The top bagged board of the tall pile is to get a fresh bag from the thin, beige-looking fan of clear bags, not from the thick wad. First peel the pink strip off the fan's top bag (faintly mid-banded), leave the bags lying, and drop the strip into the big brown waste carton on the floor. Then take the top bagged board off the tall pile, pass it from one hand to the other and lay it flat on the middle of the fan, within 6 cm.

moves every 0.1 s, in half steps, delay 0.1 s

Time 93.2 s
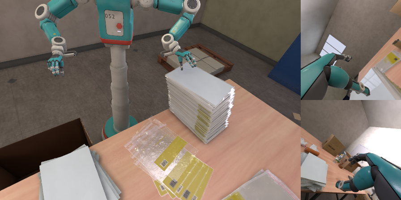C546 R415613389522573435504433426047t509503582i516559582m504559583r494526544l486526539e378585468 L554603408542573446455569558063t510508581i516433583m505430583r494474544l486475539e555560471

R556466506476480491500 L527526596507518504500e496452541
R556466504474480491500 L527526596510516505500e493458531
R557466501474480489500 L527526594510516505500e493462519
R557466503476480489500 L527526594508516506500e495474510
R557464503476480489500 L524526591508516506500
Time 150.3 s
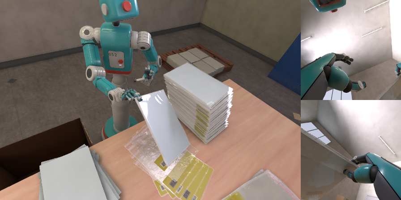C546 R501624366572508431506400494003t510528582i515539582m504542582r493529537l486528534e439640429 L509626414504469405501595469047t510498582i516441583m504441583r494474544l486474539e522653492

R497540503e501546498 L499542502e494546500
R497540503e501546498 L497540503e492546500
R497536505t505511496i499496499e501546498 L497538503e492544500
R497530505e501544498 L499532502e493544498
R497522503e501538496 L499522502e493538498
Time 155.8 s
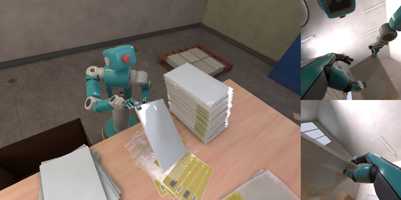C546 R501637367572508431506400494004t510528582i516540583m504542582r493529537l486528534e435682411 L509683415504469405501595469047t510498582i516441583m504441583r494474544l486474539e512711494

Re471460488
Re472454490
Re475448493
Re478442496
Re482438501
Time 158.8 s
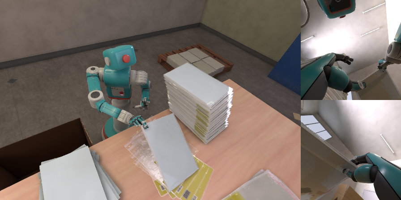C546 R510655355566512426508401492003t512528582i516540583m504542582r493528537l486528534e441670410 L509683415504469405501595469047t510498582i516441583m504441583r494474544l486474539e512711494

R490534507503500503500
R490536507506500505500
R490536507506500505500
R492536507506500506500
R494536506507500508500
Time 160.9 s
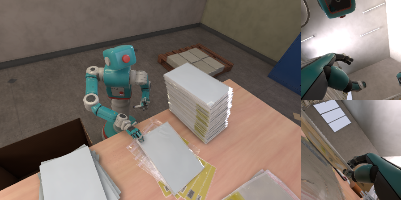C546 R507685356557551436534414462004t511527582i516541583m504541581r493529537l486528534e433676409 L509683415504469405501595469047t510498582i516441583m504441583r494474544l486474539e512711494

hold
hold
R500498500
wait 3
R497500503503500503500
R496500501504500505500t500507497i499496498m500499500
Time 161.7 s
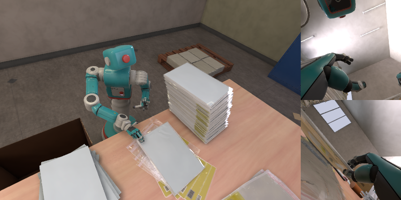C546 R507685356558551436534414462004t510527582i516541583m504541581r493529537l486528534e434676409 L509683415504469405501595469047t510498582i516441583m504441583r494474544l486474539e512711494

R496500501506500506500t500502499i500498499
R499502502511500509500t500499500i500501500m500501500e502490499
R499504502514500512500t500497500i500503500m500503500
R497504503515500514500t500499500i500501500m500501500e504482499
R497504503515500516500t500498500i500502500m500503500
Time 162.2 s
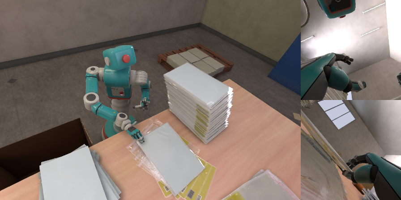C546 R507686356554560441540420455008t510525582i516543583m504543581r493529537l486528534e434673409 L509683415504469405501595469047t510498582i516441583m504441583r494474544l486474539e512711494

R497506505517498514500t500492500i500506500m500506500r500500501l500500501e504476501
R495506506517500514500t500489500m500507501r500500502e504482501
R494506506515500514500t500492500i500503500m500503501r500499504l500499502
R493504511515500514500t500491500i500505500m500504501r500497503l501498504
R489502512514500512500r500499504e498476501
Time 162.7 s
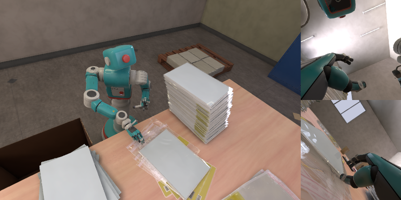C546 R506688357545574451550433445024t510515582i516548582m504549582r493528539l485528535e434667409 L509683415504469405501595469047t510498582i516441583m504441583r494474544l486474539e512711494

R484498517511500509500t500492500i500507500m500507500r500499502l500499502
R481494520509500508500t500495500i500504500m500504500l500500501
R478490523t500495500i500505500m500505500r500500501l500500501
R478490523503500503500
R485492519
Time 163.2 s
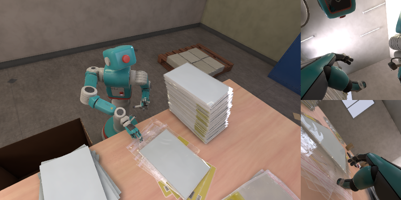C546 R502688361538582458555443439040t510506582i516556583m504556583r494526543l486526539e431661409 L509683415504469405501595469047t510498582i516441583m504441583r494474544l486474539e512712494

R490494514
hold
hold
hold
R497492503t500498500i500501500m500501500
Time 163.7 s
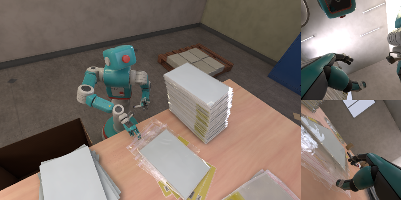C546 R500687364538583458556444439043t510504582i516558583m504558583r494527543l486526539e427659409 L509683415504469405501595469047t510498582i516441583m504441583r494474544l486474539e512712494

R495486506t500496500i500504500m500504500
R490474509
R483462513500502500500t500495500i500505500m500505500
R474452518500504500500
R466446525500506500500t500495500i500504500m500504500e469454514
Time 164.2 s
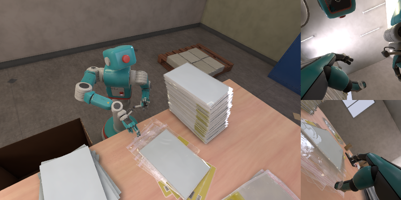C546 R498681365537583458555444438054t510499582i516563583m504563583r494527543l486526539e425656409 L509683415504469405501595469047t510498582i516441583m504441583r494474544l486474539e512712494

R457442530500508500500m500503500
R450442534500508500500t500497499i500503500m500504500
R446442535499510498500i500502500
R446442535498510499500t500497499i500503500m500503500
R452446534498510499500
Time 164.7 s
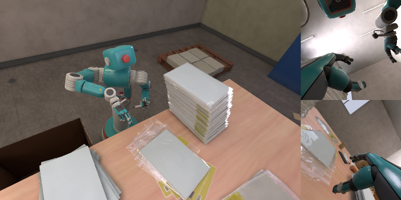C546 R486666373534582455550443434063t510495582i516568583m504568583r494527543l486526539e414644414 L508683415504469405501595469047t510498582i516441583m504441583r494474544l486474539e512712494

R459454529500508500500m500502500
R468468520500506500500e478476523
R481480514500504500500e486484517
R490490507
R497496503
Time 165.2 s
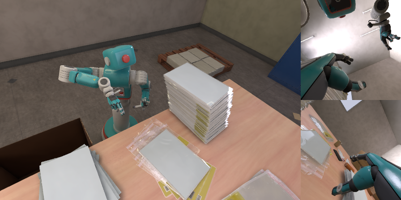C546 R478657379532582453546443432064t510492581i516568583m505570583r494527543l486526539e406637421 L508683415504469405501595469047t510498582i516441583m504441583r494474544l486474539e512712494

hold
hold
hold
hold
hold
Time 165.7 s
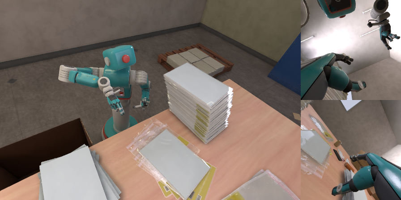C546 R478657379532582453546443432064t510492581i516568583m505570583r494527543l486526539e406637421 L508683415504469405501595469047t510498582i516441583m504441583r494474544l486474539e512712494

hold
hold
hold
hold
hold
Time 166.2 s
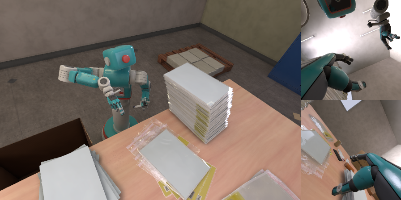C546 R478657378532582453546443432064t510492581i516568583m505570583r494527543l486526539e406637421 L508683415504469405501595469047t510498582i516441583m504441583r494474544l486474539e512712494

done
